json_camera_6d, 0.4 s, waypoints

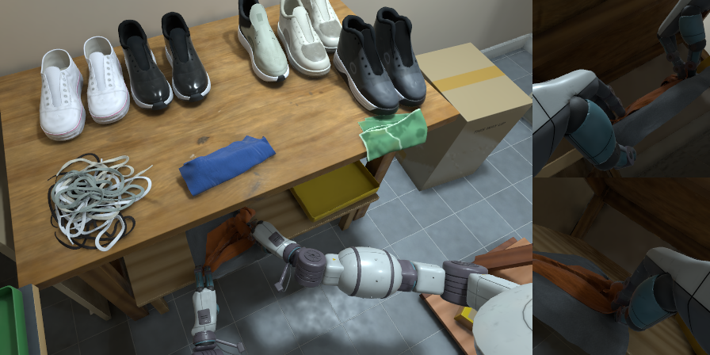R -41 196 1204, -39 12 92, -54 -83 -13, 0, tips 18 47 153, 31 60 154, 5 63 154. L -190 330 1155, -17 -35 92, 10 92 37, 56, tips 21 -20 153, 30 -96 155, 6 -96 154. Base. Camera 1495, 1 -56 -83
{"right": {"position": [-0.041, 0.196, 1.204], "rotation": [-0.745, 0.547, -0.383, -0.544, -0.830, -0.125], "gripper": 0.000, "thumb": [0.018, 0.047, 0.153], "index": [0.031, 0.060, 0.154], "middle": [0.005, 0.063, 0.154]}, "left": {"position": [-0.190, 0.330, 1.155], "rotation": [0.980, -0.156, 0.121, 0.101, 0.923, 0.372], "gripper": 0.056, "thumb": [0.021, -0.020, 0.153], "index": [0.030, -0.096, 0.155], "middle": [0.006, -0.096, 0.154]}, "base": [0.000, 0.000, 0.000]}

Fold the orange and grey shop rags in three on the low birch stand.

{"right": {"position": [-0.040, 0.198, 1.206], "rotation": [-0.746, 0.547, -0.381, -0.544, -0.829, -0.125], "gripper": 0.000, "thumb": [0.023, 0.065, 0.147], "index": [0.029, 0.049, 0.149], "middle": [0.006, 0.058, 0.152]}, "left": {"position": [-0.190, 0.334, 1.162], "rotation": [0.981, -0.157, 0.118, 0.084, 0.878, 0.471], "gripper": 0.056, "thumb": [0.022, -0.019, 0.153], "index": [0.030, -0.096, 0.154], "middle": [0.006, -0.096, 0.154]}, "base": [0.000, 0.000, 0.000]}
